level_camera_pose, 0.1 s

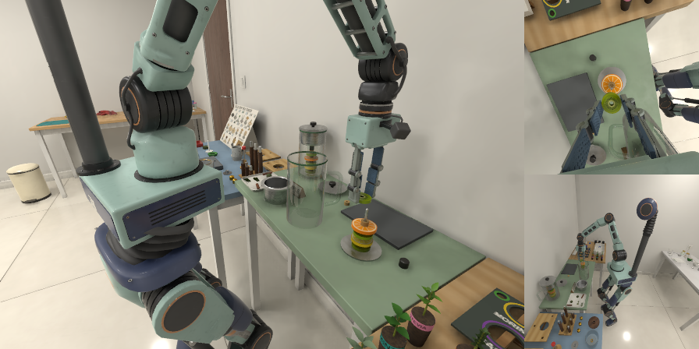R 236 272 503, 1 100 0, -90 1 -44, 41. Base. Camera 1205, -1 40 92, 100 3 0
R559568376501600500410501456041 B500500500

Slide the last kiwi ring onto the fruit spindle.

R560568373501600500410501456041
